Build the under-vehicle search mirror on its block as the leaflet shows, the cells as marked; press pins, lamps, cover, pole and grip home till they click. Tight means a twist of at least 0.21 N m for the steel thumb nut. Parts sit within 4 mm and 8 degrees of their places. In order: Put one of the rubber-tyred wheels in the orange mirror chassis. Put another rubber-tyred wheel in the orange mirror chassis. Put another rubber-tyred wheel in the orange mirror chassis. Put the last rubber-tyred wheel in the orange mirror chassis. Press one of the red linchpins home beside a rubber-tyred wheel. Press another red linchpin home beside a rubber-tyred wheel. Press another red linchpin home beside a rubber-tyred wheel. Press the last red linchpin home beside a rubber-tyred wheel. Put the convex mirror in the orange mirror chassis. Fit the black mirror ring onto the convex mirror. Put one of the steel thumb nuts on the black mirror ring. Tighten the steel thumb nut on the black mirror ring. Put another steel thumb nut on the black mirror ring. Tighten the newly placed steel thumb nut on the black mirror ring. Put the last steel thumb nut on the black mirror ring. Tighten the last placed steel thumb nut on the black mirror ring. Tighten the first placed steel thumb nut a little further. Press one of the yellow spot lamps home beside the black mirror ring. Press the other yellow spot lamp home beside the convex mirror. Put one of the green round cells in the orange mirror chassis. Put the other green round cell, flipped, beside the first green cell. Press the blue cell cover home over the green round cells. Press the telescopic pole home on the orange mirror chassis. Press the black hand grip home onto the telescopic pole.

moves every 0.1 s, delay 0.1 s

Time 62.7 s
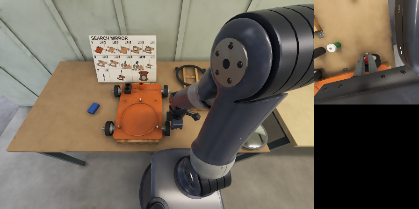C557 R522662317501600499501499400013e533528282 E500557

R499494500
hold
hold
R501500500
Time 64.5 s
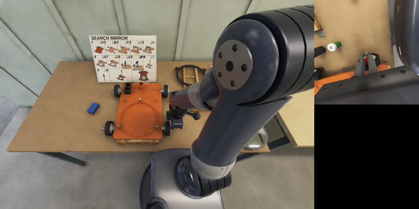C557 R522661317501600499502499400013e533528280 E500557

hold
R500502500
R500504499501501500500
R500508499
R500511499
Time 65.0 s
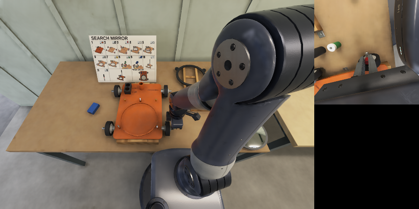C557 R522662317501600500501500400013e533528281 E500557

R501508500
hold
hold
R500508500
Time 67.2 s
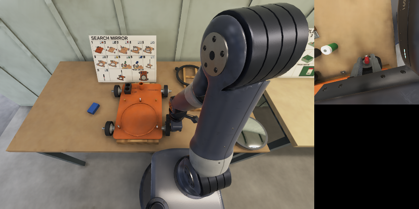C557 R522666316500600499501499400026e532529286 E500557

R528479514500524500503
R536488519500531500500
R538495520499534499500
R540499521499535499500
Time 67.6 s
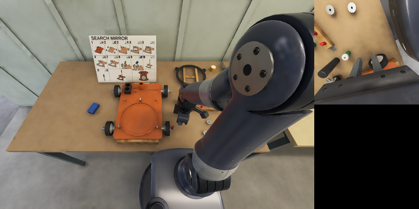C557 R532656322500600500471500404029e537527276 E500557

R541501521500535499500
R540502521500534499500
R541503522500535499503
R541505522500535499500
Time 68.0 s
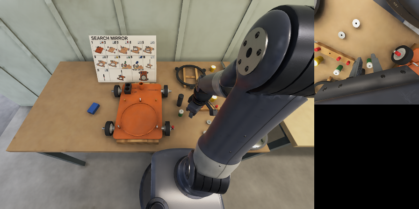C557 R549656331500600499427499431029e542528283 E500557

R540506521500535499500
R540506520500535499500
R540507521500534500500
R540509522500534500500
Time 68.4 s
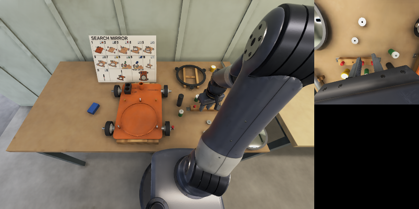C557 R566657341500600499403500477032e550532292 E500557

R539510521500534499503
R536511519500532499500
R531512516500527499500
R524514512500520499500
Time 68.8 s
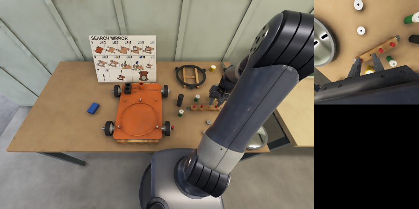C557 R583662350499600499404500528035e560538302 E500557

R516514508500514499500
R508509504500507500500
hold
hold
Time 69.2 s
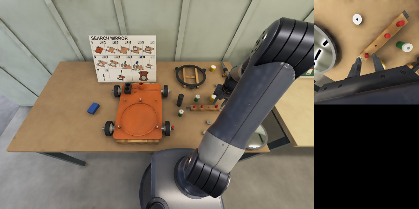C557 R590667354500600498413501549035e565543307 E500557

hold
hold
R499510499501500499500
R499518498
R499519498
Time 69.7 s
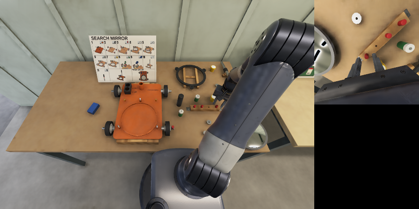C557 R590669354500600499413501548035e565543308 E500557

R500515499
R500509500
hold
hold
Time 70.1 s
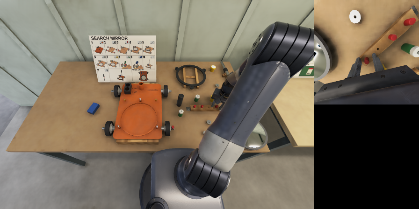C557 R590675353500600499413501548035e567546311 E500557

R500500500501501500466
hold
R500500499500500500500
hold
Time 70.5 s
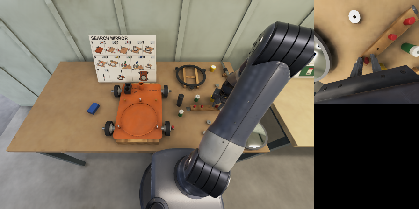C557 R590675353500600500413500549021e567546311 E500557

hold
hold
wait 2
R500487500
R498473502500498501500
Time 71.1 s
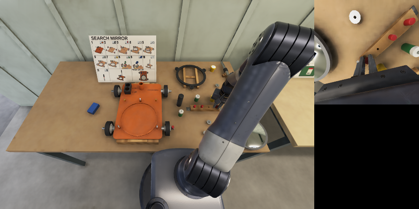C557 R590674353500600499413501549013e567546311 E500557

R487469506500489501500
R474474511499479500500
R463480515499472500500
R457485518500467500500
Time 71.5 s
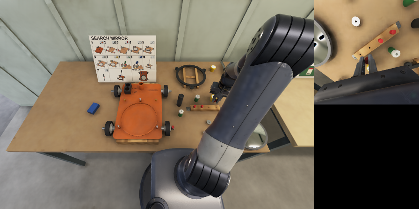C557 R583662357500600499404501529013e561540306 E500557

R454489518500465501500
R454492518500465501500
R455494518500465501500
R455494519501465501500
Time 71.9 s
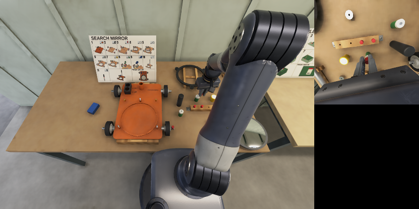C557 R563657365500600499403500477013e551539306 E500557

R454496519500465501500
R454497519500465500500
R454499519500465500500
R456500518500466501500
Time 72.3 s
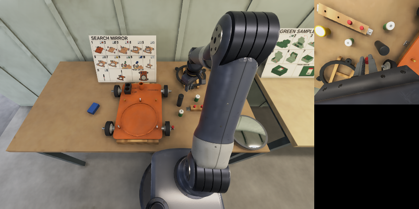C557 R543655373501600499428500430013e542540310 E500557

R459503517500468501500
R464505515501472501500
R472509511501479501500
R481510508500486500500
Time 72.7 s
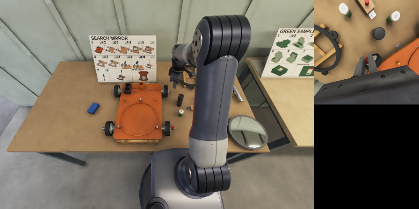C557 R526657380501600499466499406013e534544315 E500557

R491507504500493500500
R497503501
R500501499
R501500499500500500500
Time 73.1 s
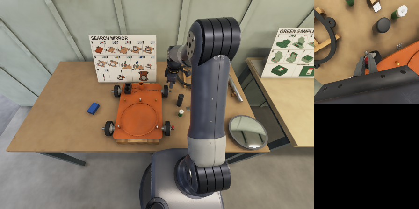C557 R522659381501600499475499403013e531546318 E500557

R501501500
R501506500
R501512499
R501514499
R500512500
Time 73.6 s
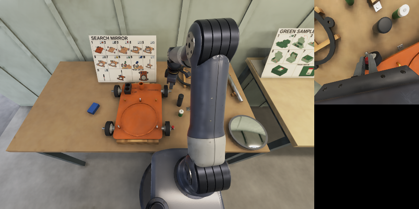C557 R522662381501600499475499403013e531547319 E500557

R500507500
hold
hold
hold
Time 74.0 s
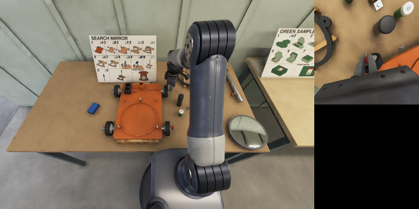C557 R522665381501600499475499403013e531548320 E500557

R500507500
R500513500
R500514500
R500512500
R500510500
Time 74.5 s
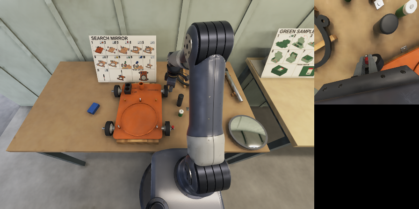C557 R522667381501600499475499403013e531550322 E500557

R500507500
R500505500
R500503500
R500502500
hold
hold
R500500500
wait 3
R500501500500500500514
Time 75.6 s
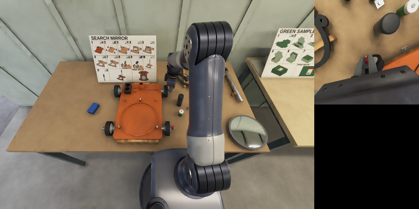C557 R522668381501600499475499403013e531550322 E500557

hold
hold
hold
hold
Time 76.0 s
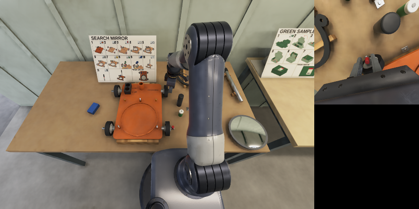C557 R522668381501600499475499403027e531550322 E500557

hold
R501485499
R504471498500502501500
R517470495501512501500
R530478491500524500503
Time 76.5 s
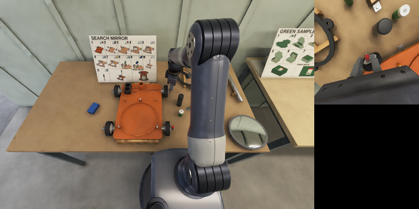C557 R524660381500600499472499404027e532547319 E500557

R537486487500531499500
R540493485500534499500
R540498483500535500500
R538501482500534500500
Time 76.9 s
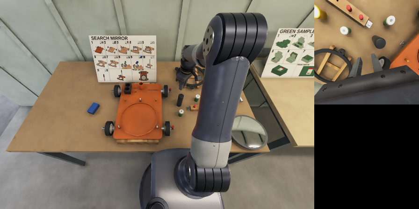C557 R540655375500600500431500427030e539541312 E500557

R537503480500534500500
R536505478500535500504
R534507477500535499500
R533510476499534499500
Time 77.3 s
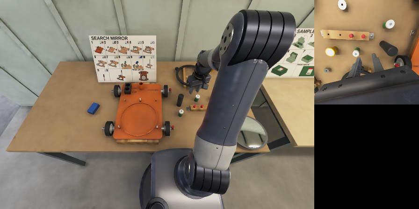C557 R556656367500600500404500472034e546539307 E500557

R529514477500531500500
R524518479500527500500
R517520484500520499500
R510520489500513499500
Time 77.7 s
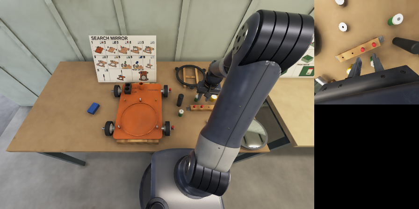C557 R567663357500600500401500516034e552538305 E500557

R504513494
hold
R500500500500500500500
hold
R500502500
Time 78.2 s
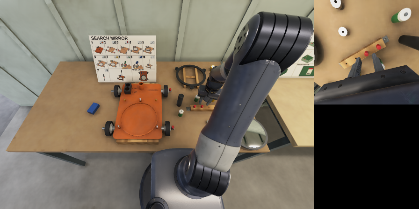C557 R569667355500600500403500524034e554540307 E500557

R500510501499500500500
R500518501
R500519500
R500515499
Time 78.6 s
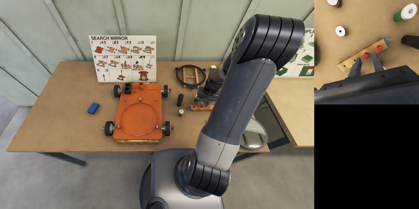C557 R569672355500600499403501524034e555542311 E500557

R500509499
R500503500500501500500
hold
R500500500500500500467
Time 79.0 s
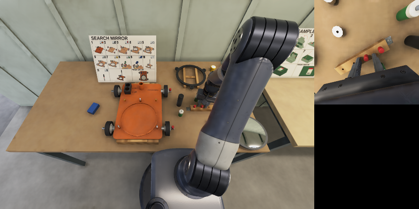C557 R569675355500600499403501525034e556544313 E500557

hold
hold
hold
hold
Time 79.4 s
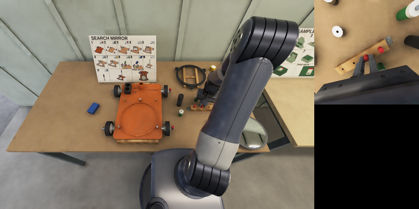C557 R569675355500600499403501524014e556544313 E500557

hold
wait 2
R500487499
R499471499
R496458500501499501500
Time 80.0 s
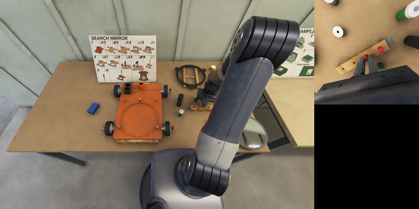C557 R569673355500600499403501524012e555543312 E500557

R491452501500497501500
R482448503500494500500
R472447505500491500500
R462451507500488500500
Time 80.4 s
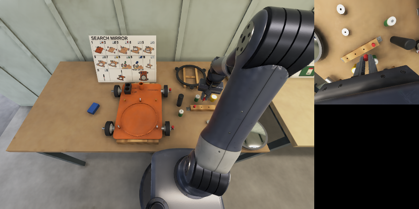C557 R565652356500600500402500520012e549534298 E500557

R454456509499485500500
R448464510499483501500
R444470510500482501500
R441476511500482501500
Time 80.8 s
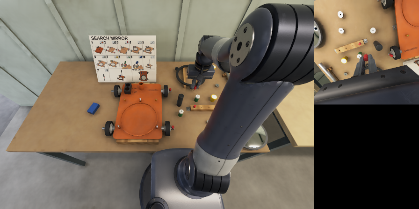C557 R546633360501600499400501499012e541530288 E500557

R439481511500481501500
R438486512499480501500
R436489512499480500500
R436493513500480500500
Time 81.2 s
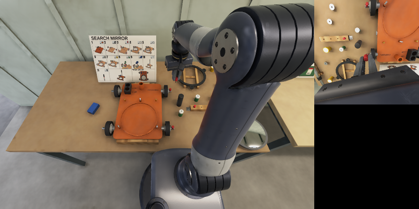C557 R520623364501600499404500471012e534530289 E500557

R435496512500479501500
R436500512500479501500
R436503513500479501500
R437507513500480501500
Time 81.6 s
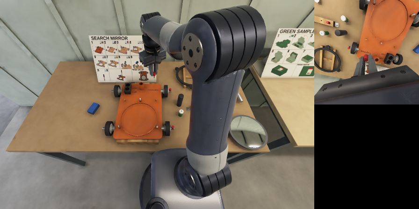C557 R492621370501600499418501443012e523534297 E500557

R437510512500480501500
R438514511500480501500
R438519512500481501500
R440524512501481501500
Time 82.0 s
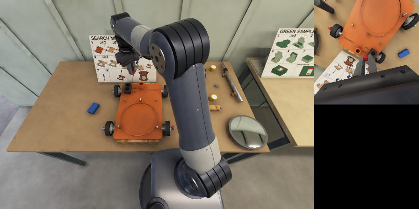C557 R465624375501600499439500421012e509544307 E500557

R443529511501482501500
R448536510500483501500
R453543509500485500500
R465547507501489501500
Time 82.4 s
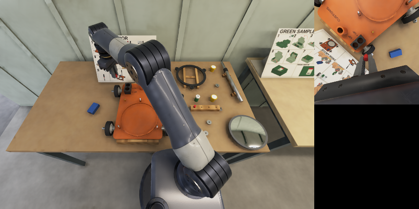C557 R440637379501600499463499407012e493562316 E500557

R476548505501492501500
R487539504500496501500
R494529502500498500500
R499515501
